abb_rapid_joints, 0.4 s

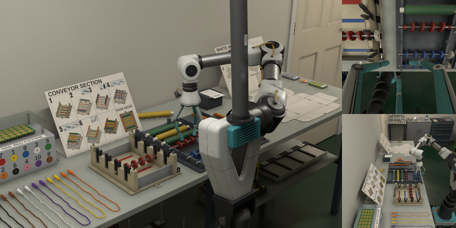R joints 125 55 -113 119 -71 86 0, 397 -180 136, -8 1 -100, -51 -86 4, 64, tips 0 -39 199, 35 20 199, -32 18 199. Torso joints 276. Base. Camera -913 1143 1033, 68 -62 -39, -68 -74 1
MoveAbsJ [125.3,55.2,-112.9,119.0,-70.8,86.1,0.1], vmax, fine, tool0;
g_MoveTo 64.4;
Set_thumb [0.0,-38.8,199.2];
Set_index [34.9,19.9,199.4];
Set_middle [-32.0,18.4,199.2];
Set_torso [276.4];
Set_base [0.0,0.0,0.0];

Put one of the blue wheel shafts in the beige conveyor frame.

MoveAbsJ [127.8,75.0,-115.0,122.4,-74.4,96.3,-13.0], vmax, fine, tool0;
g_MoveTo 63.9;
Set_thumb [0.0,-38.9,199.3];
Set_index [33.4,19.4,199.9];
Set_middle [-32.5,18.7,199.3];
Set_base [0.0,-0.1,0.0];
